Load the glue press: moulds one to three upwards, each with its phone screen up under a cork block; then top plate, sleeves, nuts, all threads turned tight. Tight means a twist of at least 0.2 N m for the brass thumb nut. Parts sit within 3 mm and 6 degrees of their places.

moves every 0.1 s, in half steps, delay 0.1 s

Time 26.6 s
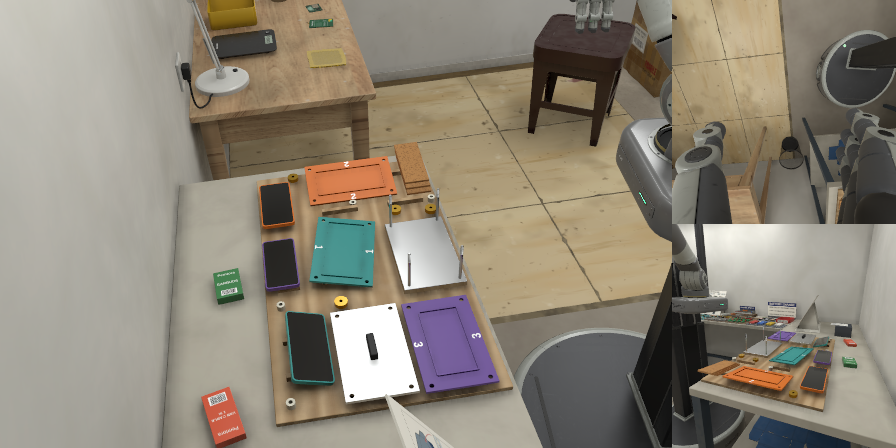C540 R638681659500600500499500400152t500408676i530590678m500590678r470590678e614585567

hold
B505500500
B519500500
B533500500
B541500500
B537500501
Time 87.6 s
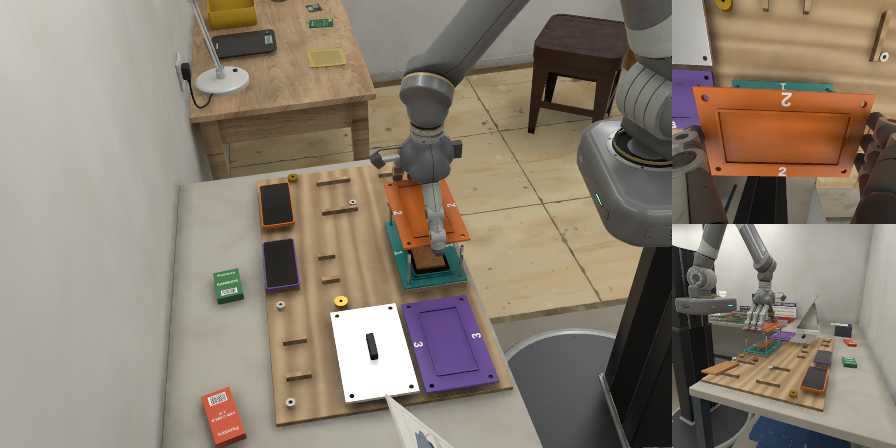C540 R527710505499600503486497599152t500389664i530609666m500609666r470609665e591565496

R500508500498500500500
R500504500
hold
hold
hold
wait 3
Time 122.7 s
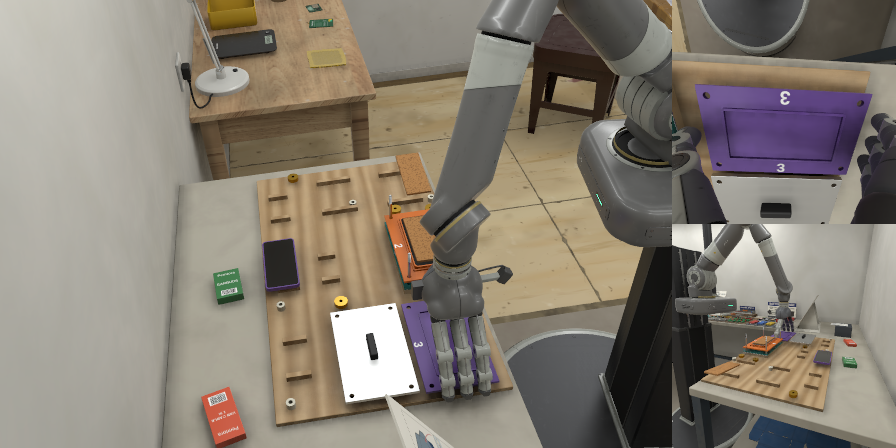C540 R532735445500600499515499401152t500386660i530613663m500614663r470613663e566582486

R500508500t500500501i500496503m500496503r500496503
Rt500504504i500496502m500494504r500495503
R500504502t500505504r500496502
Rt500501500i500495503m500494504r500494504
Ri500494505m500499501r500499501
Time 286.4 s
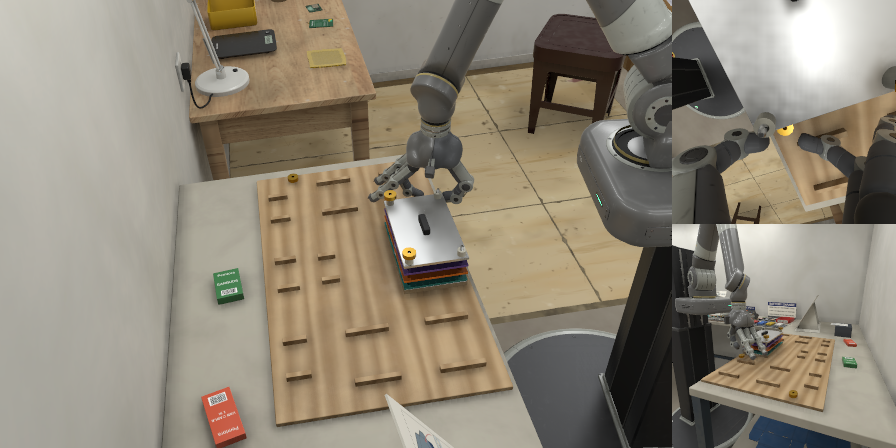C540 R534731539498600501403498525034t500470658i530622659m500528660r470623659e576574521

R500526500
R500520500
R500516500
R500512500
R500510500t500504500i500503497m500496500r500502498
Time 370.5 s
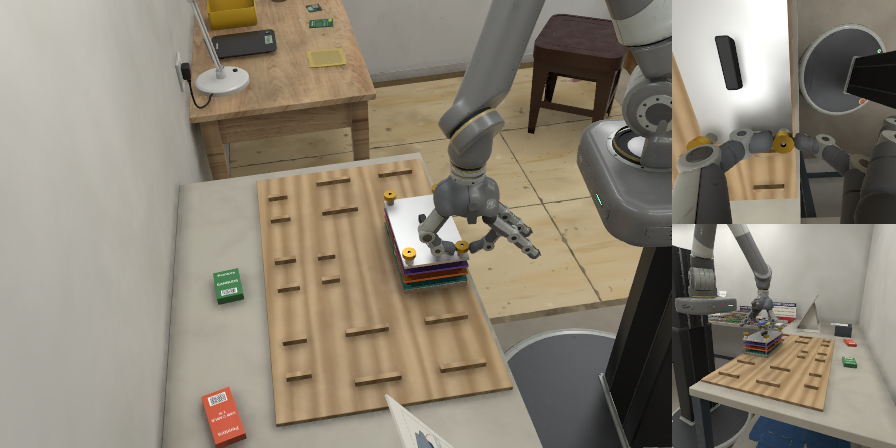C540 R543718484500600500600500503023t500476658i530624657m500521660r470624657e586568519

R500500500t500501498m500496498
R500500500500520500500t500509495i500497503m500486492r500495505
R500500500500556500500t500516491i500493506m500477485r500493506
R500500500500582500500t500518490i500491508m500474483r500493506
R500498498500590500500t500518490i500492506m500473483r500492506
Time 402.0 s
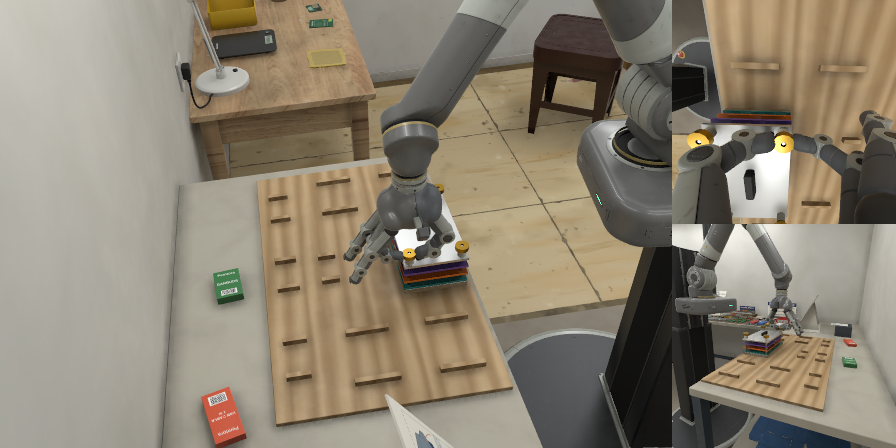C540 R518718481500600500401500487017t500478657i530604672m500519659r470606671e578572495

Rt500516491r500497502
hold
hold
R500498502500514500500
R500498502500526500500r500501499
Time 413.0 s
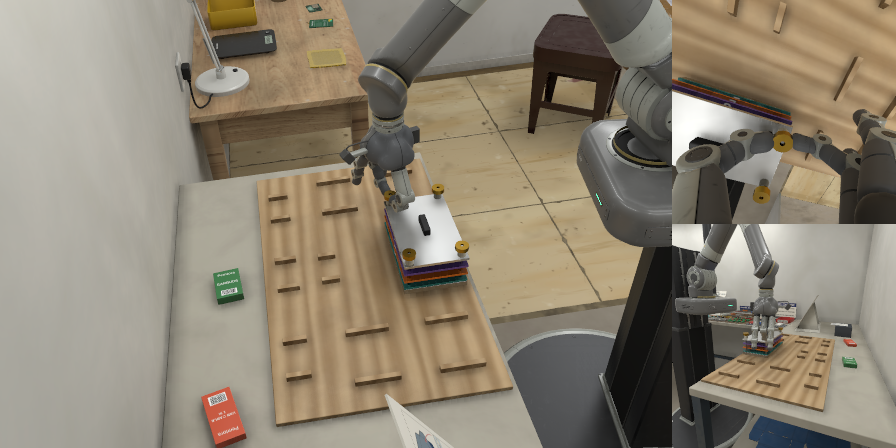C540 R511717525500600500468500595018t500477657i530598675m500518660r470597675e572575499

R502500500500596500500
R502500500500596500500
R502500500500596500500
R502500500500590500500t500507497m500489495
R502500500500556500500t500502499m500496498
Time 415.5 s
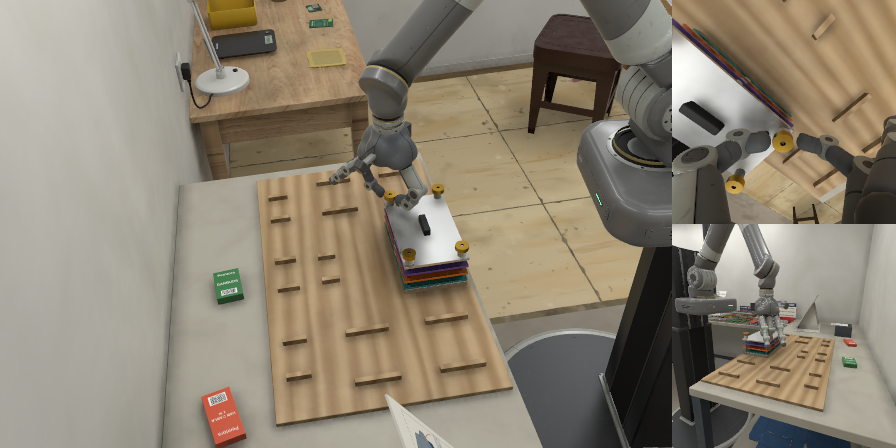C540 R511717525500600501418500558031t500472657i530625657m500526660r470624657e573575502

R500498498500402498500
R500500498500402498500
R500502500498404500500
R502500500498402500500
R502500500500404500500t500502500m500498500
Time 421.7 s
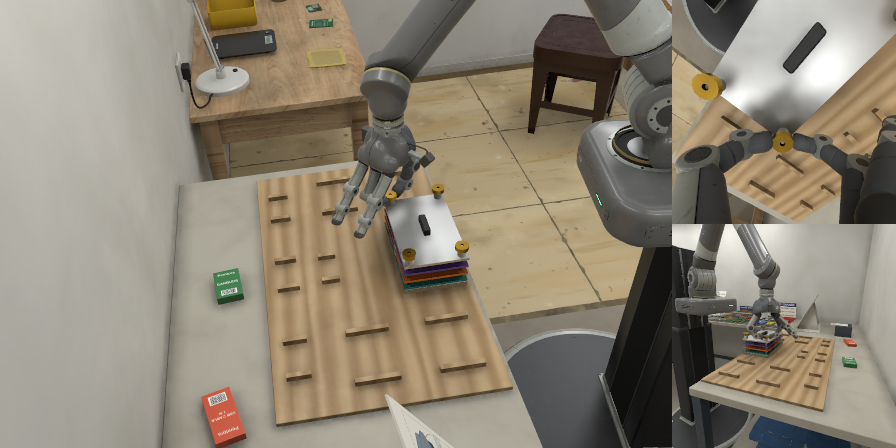C540 R511718525500600500427500432019t500476657i530623659m500519659r470622659e575574516

R500498502500602500500t500518491i500492506m500472483r500492506
R500498502500604500500i500492506r500492506
R500498502500604500500i500492505r500492505
R500498502500602500500i500492505r500492505e495502462
R500498502500602500500i500493504r500492505
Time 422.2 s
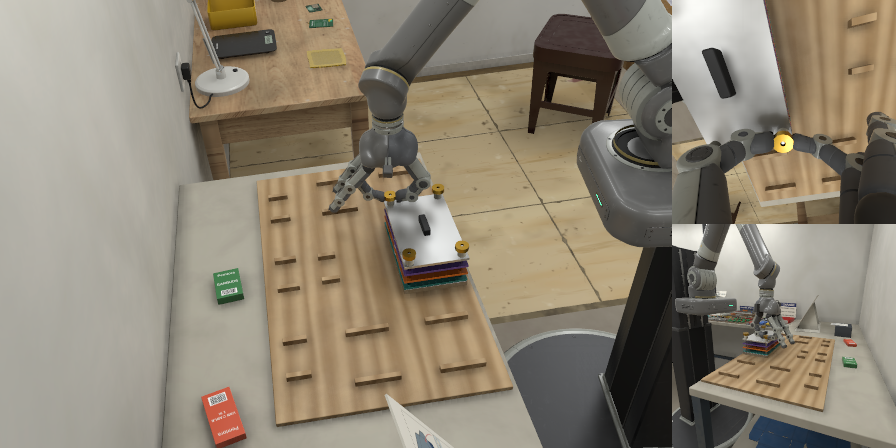C540 R511718525500600500402500521018t500477657i530610668m500518659r470610668e574574508

R500498502500602500500i500493504r500492505
R500498502500604500500i500494503r500493504
R502498500500604500500i500495503
R502498500500602500500i500496502
R502498500500602500500
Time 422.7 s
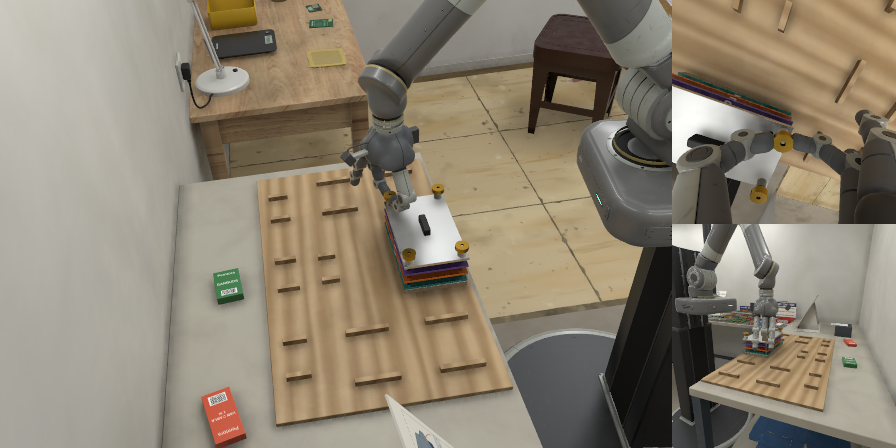C540 R511718525500600500464500593018t500477657i530600674m500518659r470599675e572576498

R502498500502604500500
R502498500500604500500i500498501r500498500
R502498500500602500500t500516491m500473484
R502498500500574500500t500508496i500499500m500486493r500501500
R500498500500532500500t500499500i500501500m500499500
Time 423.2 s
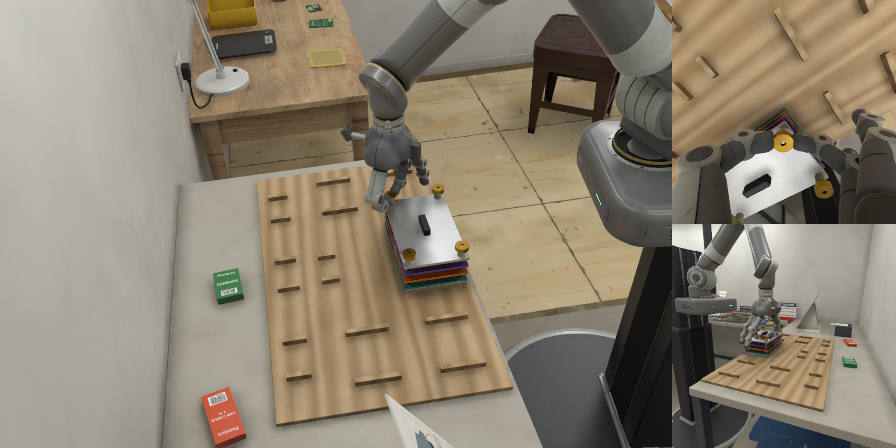C540 R511718525500600500559500581018t500477657i530597676m500518660r470596675e570579487

R500500500500508500500t500498500m500501500
Rt500497500m500502500
R500500500t500497499m500503499
Rt500495500i500509495m500505499r500508495
Rt500497500i500517489m500506499r500517489
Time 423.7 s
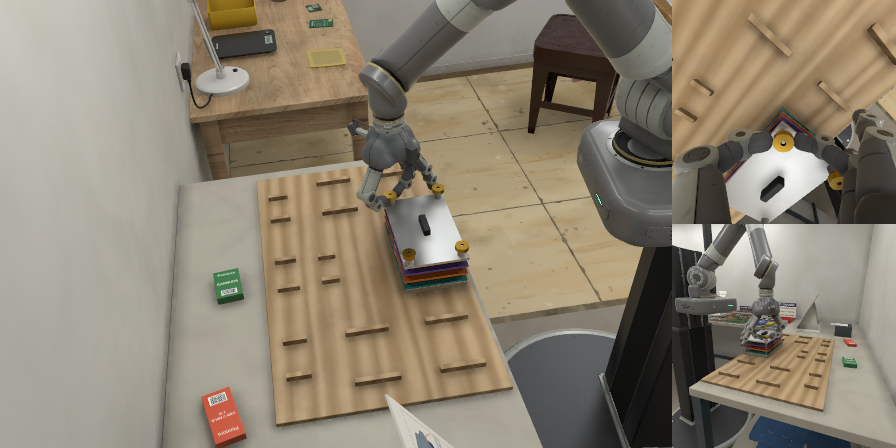C540 R511718525500600500570500571025t500474657i530598676m500522660r470599675e570580485

Ri500518488m500503500r500519487
Rt500500501i500516488r500515489
Ri500511491r500510492
R500500500500480500500i500507494r500507495
R500500500500438500500i500504496
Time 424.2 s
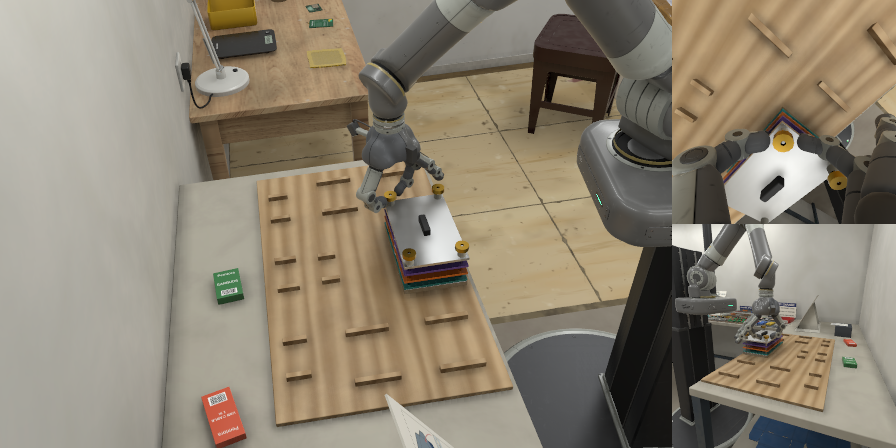C540 R511718525500600500570500571032t500471658i530620661m500526660r470620661e570580485

R500500502500408500500r500502498
R499498502500398500500i500502499
R500500500500396500500r500503498
R498500499500396500500r500504496
R500500500498396500500r500502498
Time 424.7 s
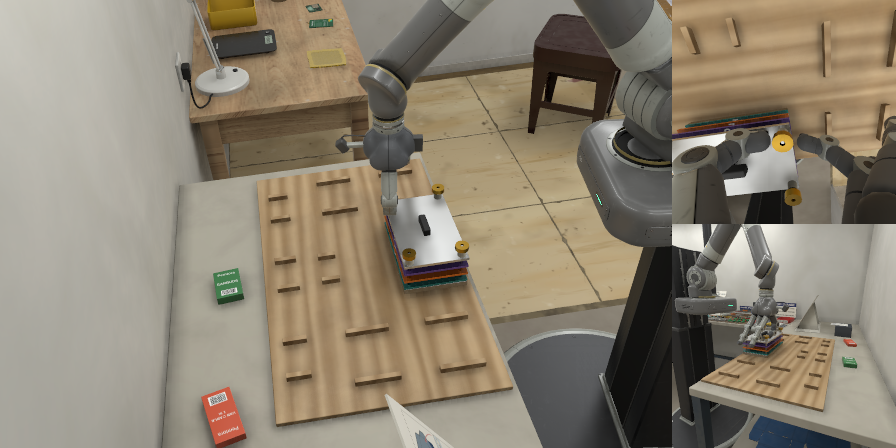C540 R511718525500600500496500600032t500471658i530625656m500526660r470622659e572576494

R498498500498398500500r500501499
R500498500500398500500
R500500498500398500500
R500500498500398500500
R500500500500398500500
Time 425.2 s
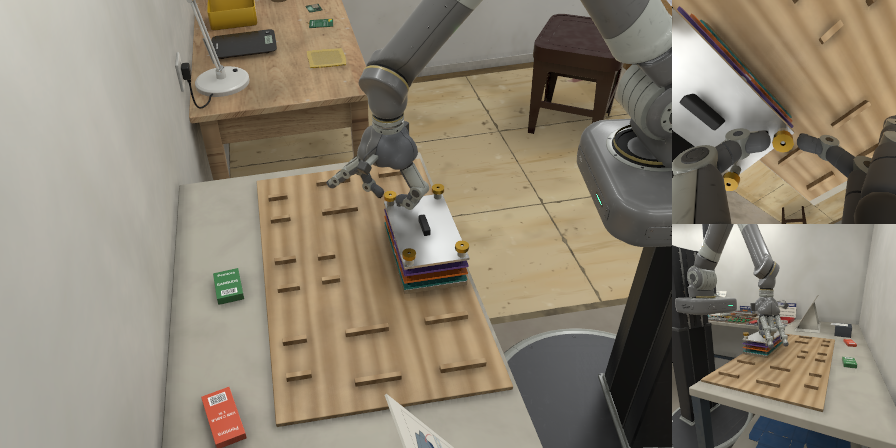C540 R511718525500600500414500550032t500471658i530625657m500526660r470625657e573574505

R500500500500398500500
R502500500500398500500
R502500500500398498500
R500500500500398498500
R500500500500418500500t500505500m500496501
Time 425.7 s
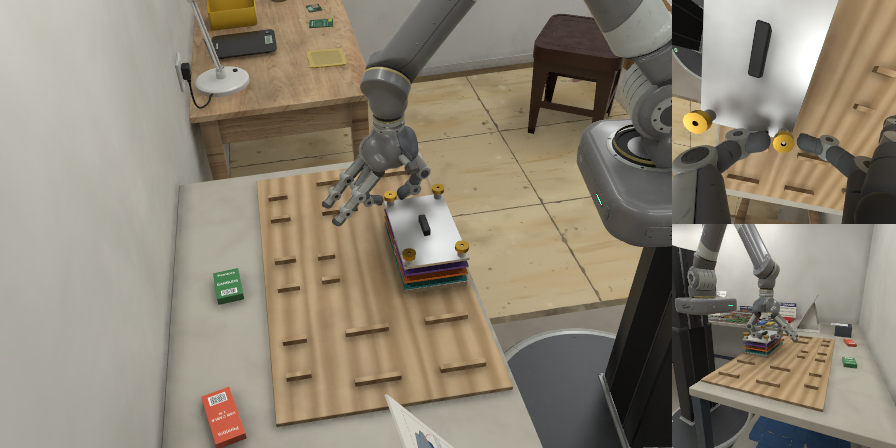C540 R511718525500600500411500455032t500471658i530625657m500526660r470625657e575573514

R500500500500460500500
Rt500505500m500495500
Rm500495500
Rt500498500m500495500
R500500500500502500500t500499499m500499499
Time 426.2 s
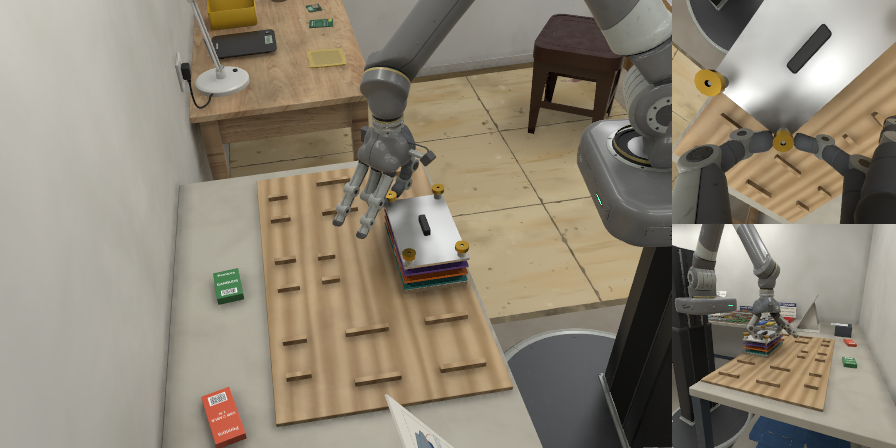C540 R511718525500600500434500425022t500476659i530625657m500521660r470625657e575574517

R500500500500522500500t500505496i500498502m500490494r500497503
R500500500500560500500t500513493i500495505m500480488r500493506
R500500500500588500500t500518490i500492507m500473482r500493506e496500468
R500498500500596500500i500492507m500474484r500492506
R500498500500598500500t500518491i500492506m500473484r500492506
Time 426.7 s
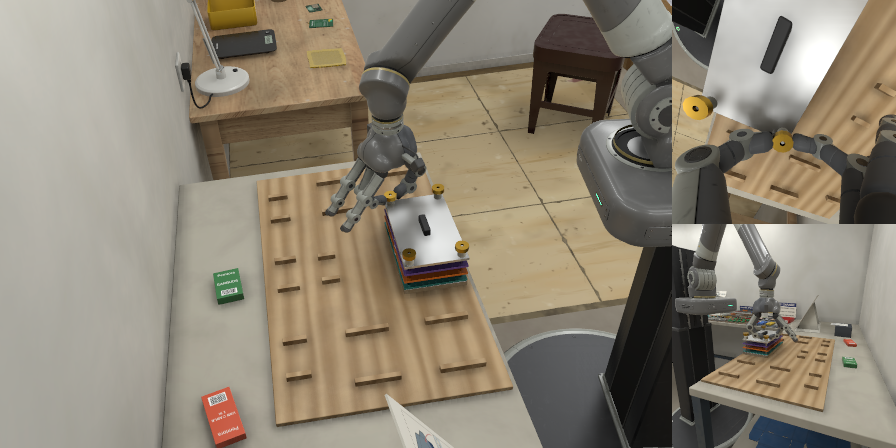C540 R511718525500600500410500456019t500476657i530620661m500519659r470619662e574574513

R500498502500598500500i500492506r500492506
R500498502500598500500i500493505r500492505
R500498500500598500500i500493505r500492505
R500498502500598500500i500496503r500492505
R500498502502598500500i500498501r500492505
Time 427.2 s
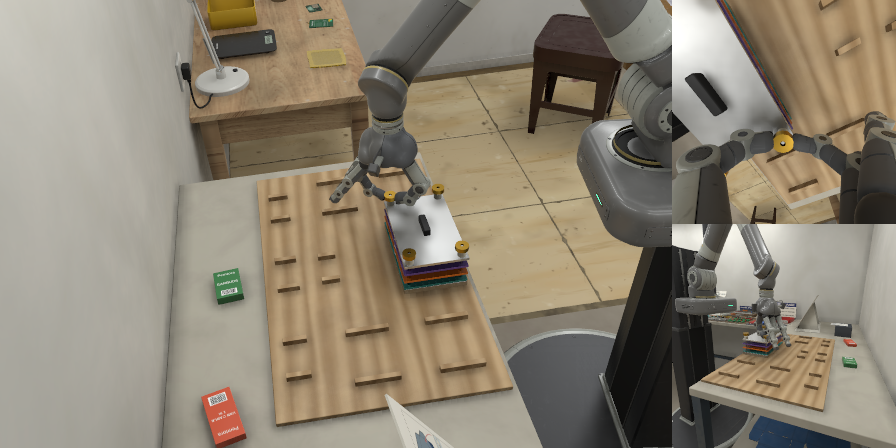C540 R511718525500600499412501547018t500477657i530609670m500518659r470607670e573574505

R500498500502598500500
R502498500500598500500
R502498501500598500500
R502500500500598500500
R500498500500598500500
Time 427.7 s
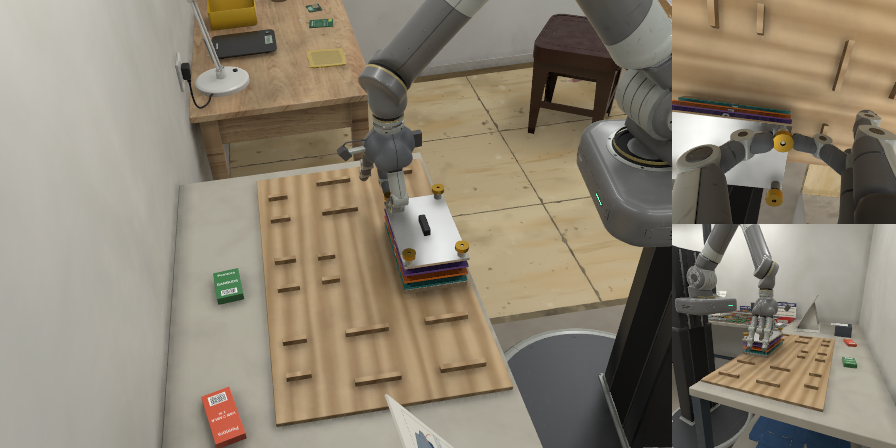C540 R511718525500600500487500599018t500477657i530602674m500518659r470600675e572576496

R502498500500598500500e494514452
R502500500502580500500t500510495i500503498m500484492
R500498500502540500500t500501500i500501500m500498500
R500498500500510500500t500499500m500501500
R500500502t500497499m500501499
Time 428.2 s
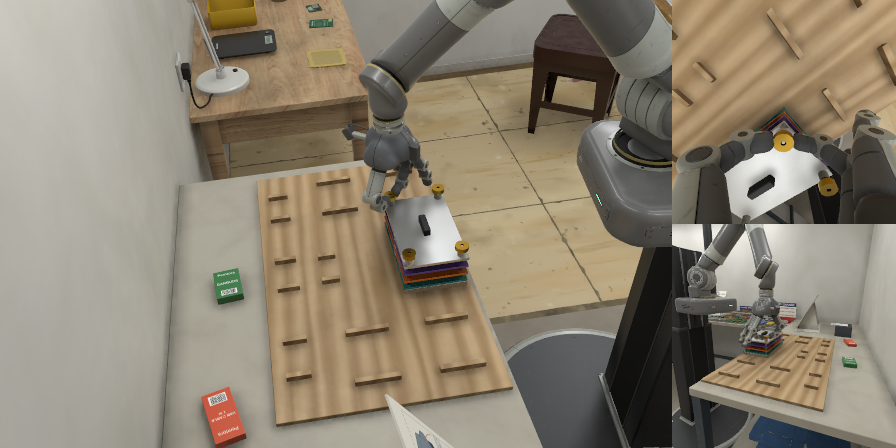C540 R511718525500600500557500582020t500477658i530601675m500520660r470600675e570579486

Rt500497499m500502499
Rt500496500i500505497m500505500r500506497
Rt500496500i500514491m500505500r500514491
Rt500498500i500516488r500513491
Rt500500501i500514490m500501500r500512492
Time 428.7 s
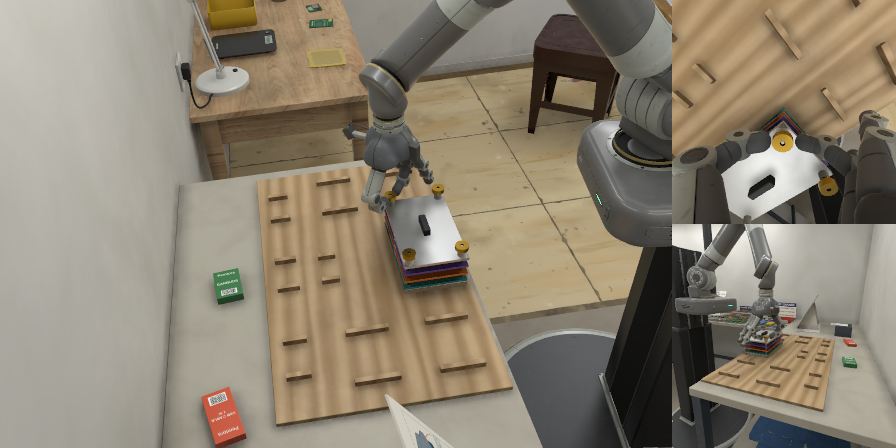C540 R512718525500600500557500582030t500472657i530607671m500525660r470606672e570579486

R500500500500498500500i500510492r500513490
R500500500500464500500i500507494r500510492
R500500500500420500500r500507494
R500500500500400500500
R498500500500396500500i500504496
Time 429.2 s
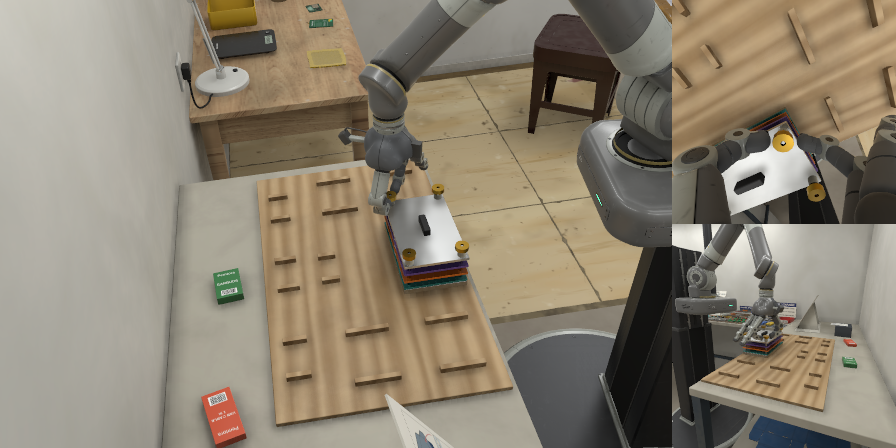C540 R511718525500600500530500595031t500471658i530622660m500526660r470623659e571578490

R498498500498394500500
R500498500498398500500t500503499i500504496m500498500
R500500500500432500500t500505499m500495500
Rt500505500
Rm500495500
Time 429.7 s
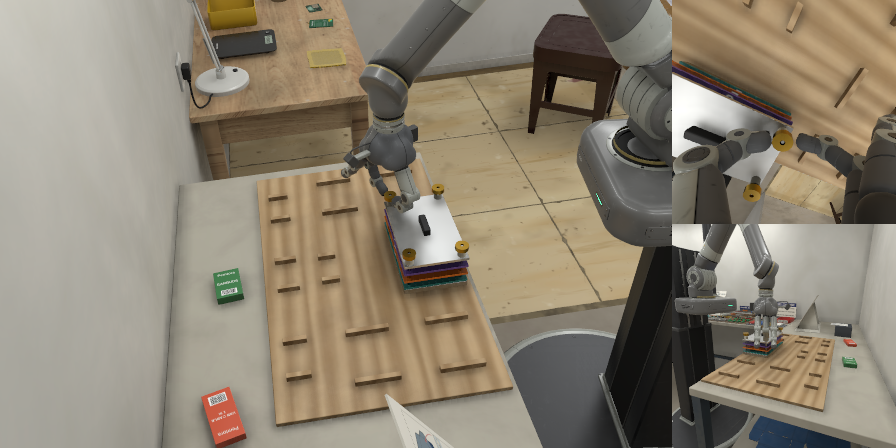C540 R511718525500600500444500583028t500473658i530621660m500524660r470625657e573575500

Rt500498500m500495500
Rt500498500m500500501
R500500502500502500500t500504497i500503497m500492496r500499501
R502500500500520500500t500512494i500499500m500482489r500495504
R502500500500540500500t500518490i500496503m500473482r500492507
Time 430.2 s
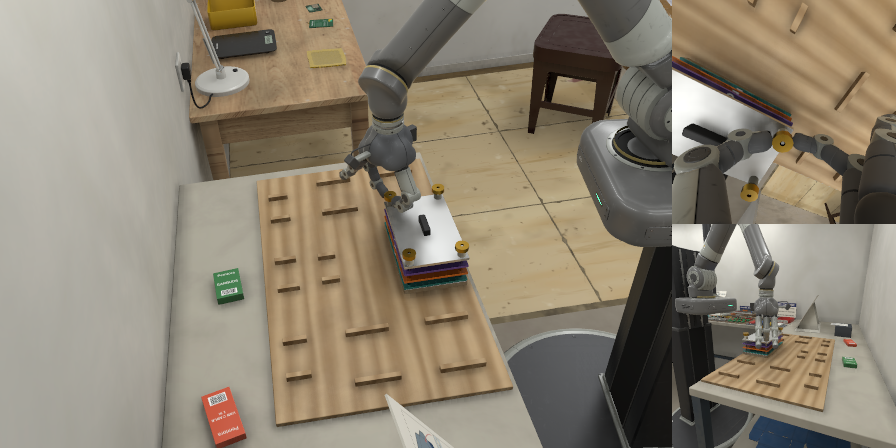C540 R511718525500600500444500583022t500475658i530620661m500520660r470625657e572575500

R502498500500534500500i500494504m500475484r500493506
R500498500500514500500t500518491i500496503m500473484r500492506
Ri500498502r500491506
Rr500493505
Ri500500499r500492505
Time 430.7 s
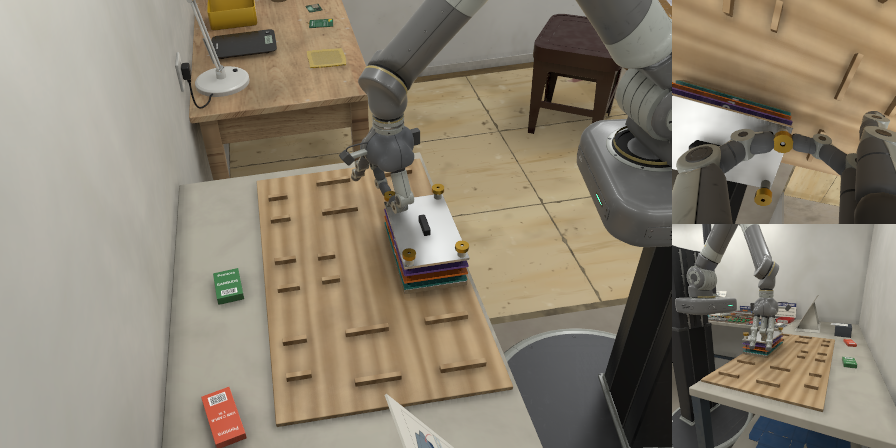C540 R511718525500600500462500592017t500477657i530608670m500518659r470612667e572576498

R500498500500502500500i500499500r500492505
Ri500496502
Ri500492504r500495503
R500498500500510500500
R500498500500518500500i500493504r500497501
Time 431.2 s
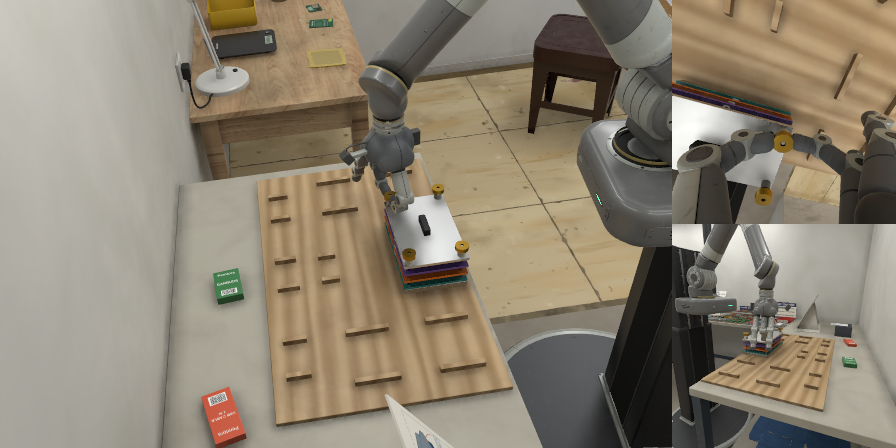C540 R511718525500600500462500593017t500478657i530605672m500518659r470603673e572576498

R500498500500524500500i500493503
R500498502500524500500r500498501
R500498500500516500500r500496501
hold
hold
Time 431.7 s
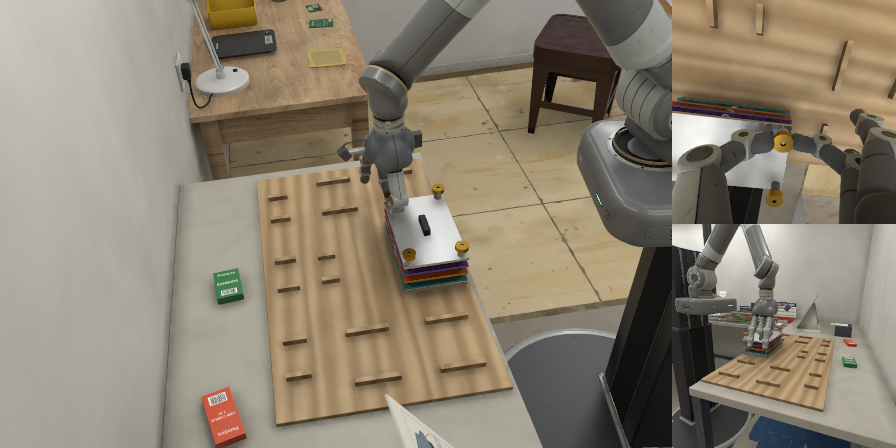C540 R511718525500600500478499598017t500478657i530595676m500518659r470598675e572576496

Rr500499501
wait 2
R500498502500514500500
R500498502500524500500
R500498500500518500500
hold
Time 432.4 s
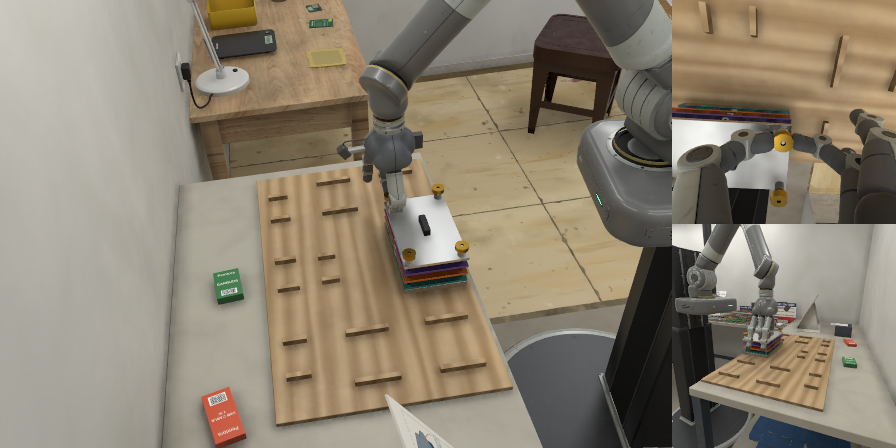C540 R511718525500600501486499599018t500478657i530594676m500518659r470595676e572576495

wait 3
Rt500509496m500485493
Rt500501500m500499500
Rt500499500m500501500
Rt500497499m500502499
Rt500496499m500502499
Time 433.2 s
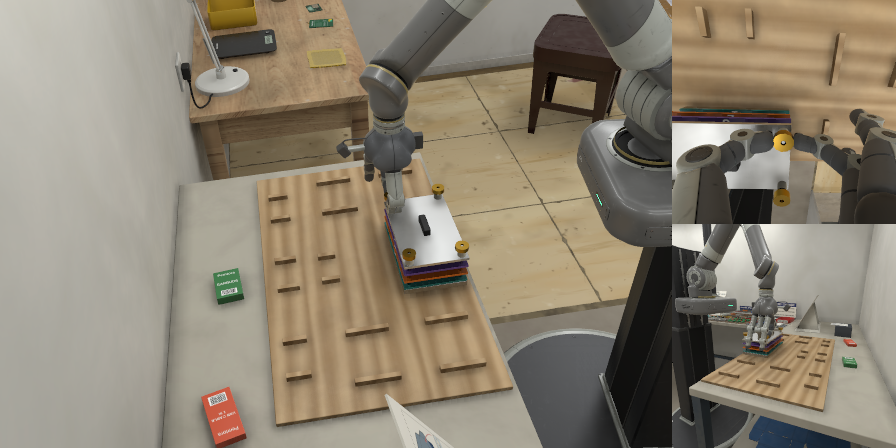C540 R511717525500600501488499599021t500476658i530594676m500520660r470595676e572576495

Rt500494500i500509496m500506500r500508496
Rt500494500i500519490m500507500r500517491
Rt500497500i500520488m500505500r500517490
Ri500516489m500502500r500515490
Ri500513490r500512491
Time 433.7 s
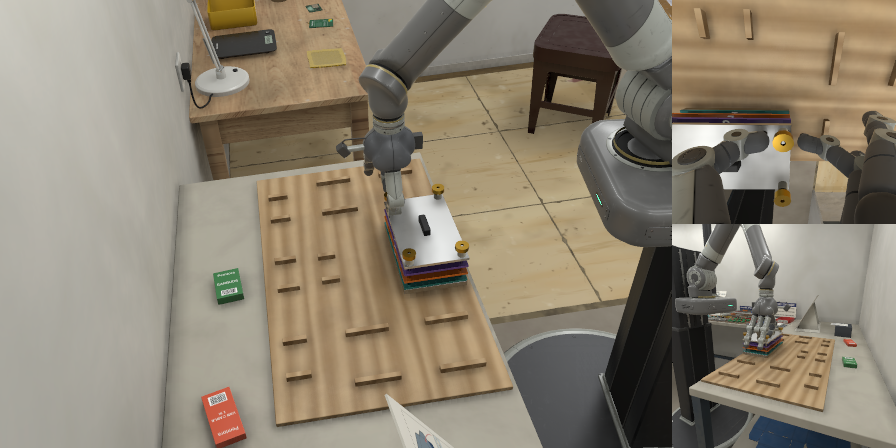C540 R511718525500600500489499599035t500470657i530610668m500527660r470609669e572576495

Rt500501501i500509493r500511491
hold
Ri500503498r500504496
Rr500502498
hold
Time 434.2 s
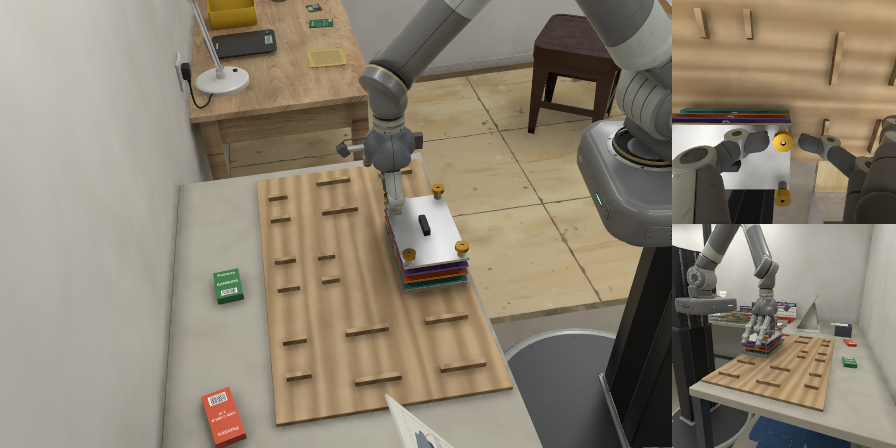C540 R511718525500600500489499599034t500470658i530624657m500528660r470623658e572576495

R500496502
R502488501i500502498
R509478502500496500500
R517468502500490500500
R528466503500482498500
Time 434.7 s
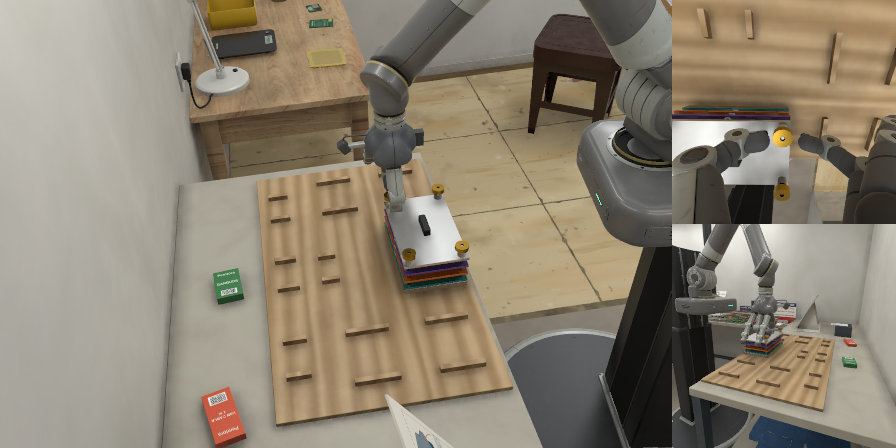C540 R512715525500600501488499599034t500470658i530623659m500528660r470624657e574575495

R541468506500474498500
R551472508500468500500
R560478510500462500500
R560484510500462498500
R553492507500466498500
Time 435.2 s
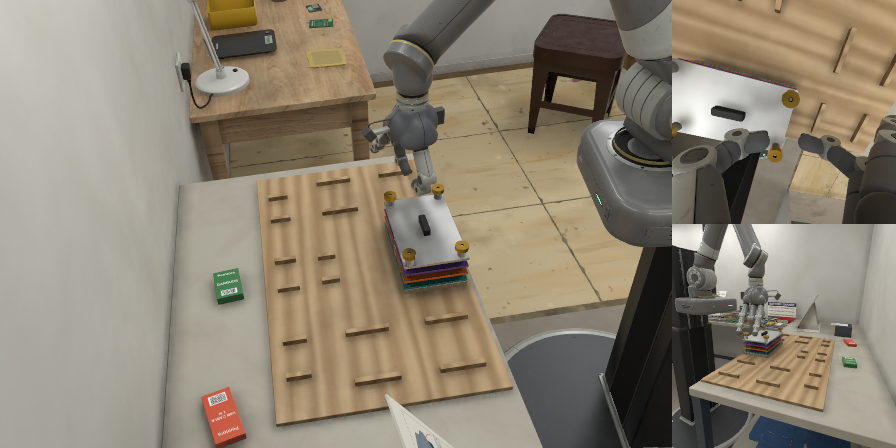C540 R524707527499600500462499593034t500470658i530623659m500528660r470624657e588567500

R543500506500472498500
R534506506500478498500
R524510504500486500500
R513514503500492500500
R504514501
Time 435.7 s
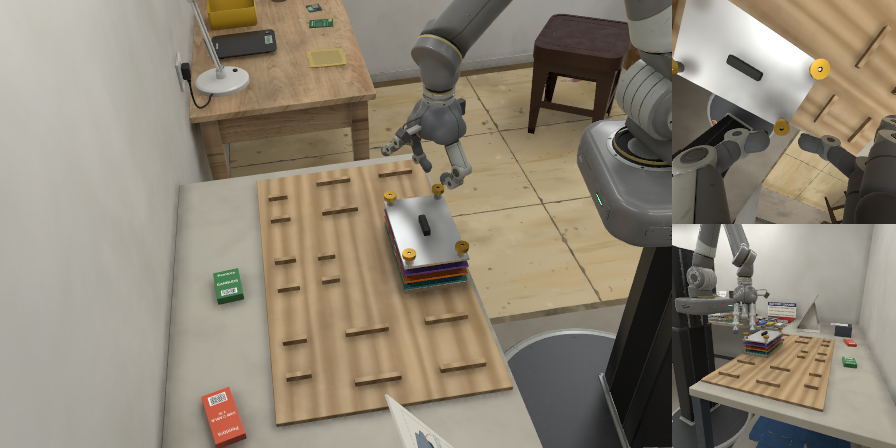C540 R535707529500600500441500580034t500470658i530623659m500528660r470624657e595563504

R500514500
R500508500
hold
hold
hold
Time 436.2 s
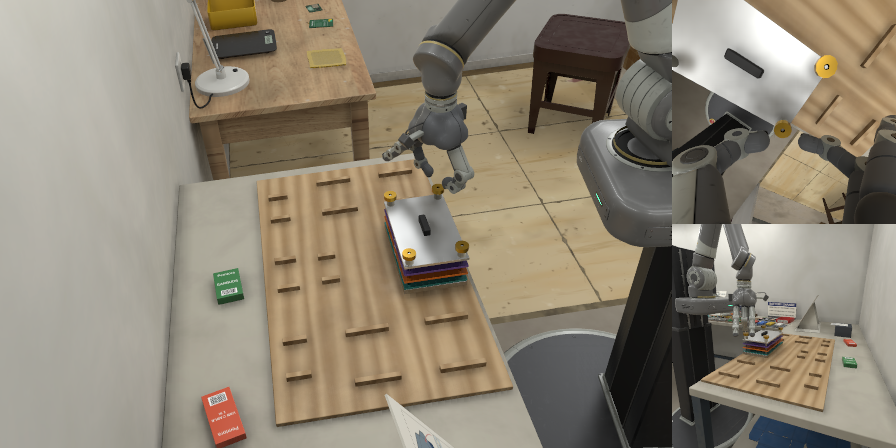C540 R536710529500600500440500580034t500470658i530623659m500528660r470624657e593564504

hold
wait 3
R500510500t500501499i500501499m500498499
R500518500t500504498i500499501m500494498r500496503
R500522500t500502499i500502498m500498499r500501500
R500522500t500500501m500501501
